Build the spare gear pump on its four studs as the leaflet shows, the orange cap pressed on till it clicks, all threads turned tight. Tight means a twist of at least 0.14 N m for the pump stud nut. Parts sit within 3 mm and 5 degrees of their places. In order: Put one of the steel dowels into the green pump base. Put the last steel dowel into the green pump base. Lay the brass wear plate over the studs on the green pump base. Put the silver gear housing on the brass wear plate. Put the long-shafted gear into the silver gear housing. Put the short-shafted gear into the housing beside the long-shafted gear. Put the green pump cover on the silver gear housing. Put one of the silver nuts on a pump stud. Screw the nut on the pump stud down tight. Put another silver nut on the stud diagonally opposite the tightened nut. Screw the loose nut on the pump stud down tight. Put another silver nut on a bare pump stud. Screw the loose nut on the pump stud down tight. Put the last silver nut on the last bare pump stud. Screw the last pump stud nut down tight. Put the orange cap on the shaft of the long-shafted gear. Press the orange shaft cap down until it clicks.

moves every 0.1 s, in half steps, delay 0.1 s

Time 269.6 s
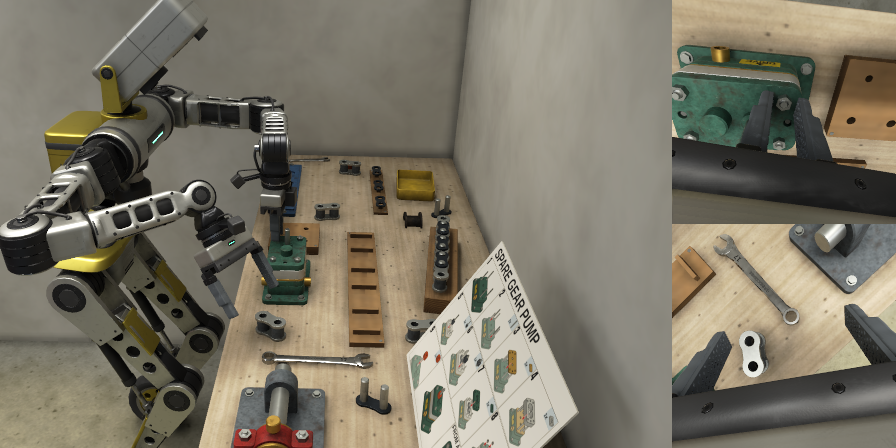C528 R465674503549581467445500416110e375635485 L470682579500600501504499600022e460634650

L500500500500384500500
L500500500500384498500
L500500500500382498500
L500500500500384498500
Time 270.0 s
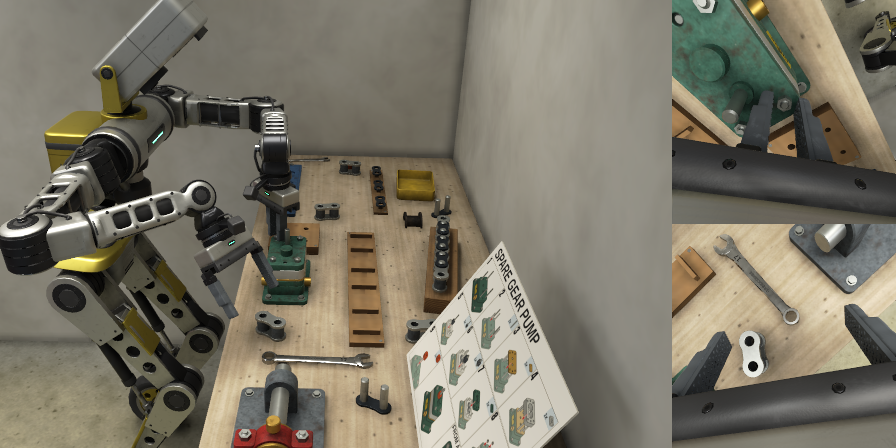C528 R465674503549581467445500416110e375635485 L470682579500600501426500568022e460633650

L500500500500384500500e500508500
L500500500498384500500
L500502500498384500500
L500500500500384500500
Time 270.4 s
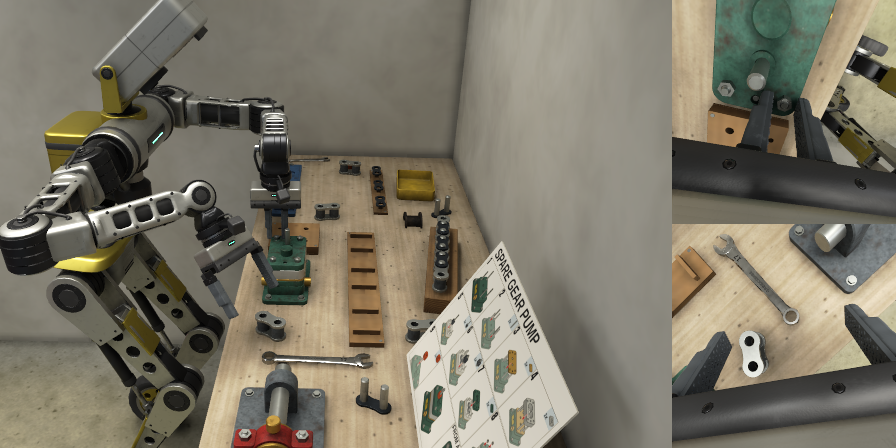C528 R465674503549581467445500416110e375635485 L470682579500600500401500487022e460634650

L500500500500384500500
L500500500500384498500
L500500500500382498500
L500500500500382500500
